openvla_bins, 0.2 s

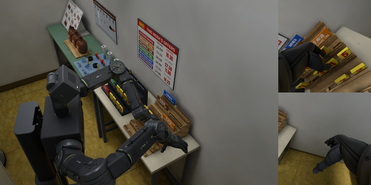R 153 254 1120, -1 74 67, 98 -12 14, 81, tips 13 -10 103, 18 89 104, 3 90 105, -11 90 102, -24 88 86. L 92 219 1565, -1 74 67, -86 34 -38, 10, tips 13 -23 105, 13 -56 105, 5 -37 62, -8 -34 55, -18 -33 50. Base. Camera 1344, 0 -74 -67

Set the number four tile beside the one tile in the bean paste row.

128 128 128 128 128 128 255 128 128 128 128 128 128 128 128 128 128 128 128 128 128 128 127 132 133 128 128 128 32 128 128 128 128 128 128 128 128 128 128 128 128 128 128 128 128 128 128
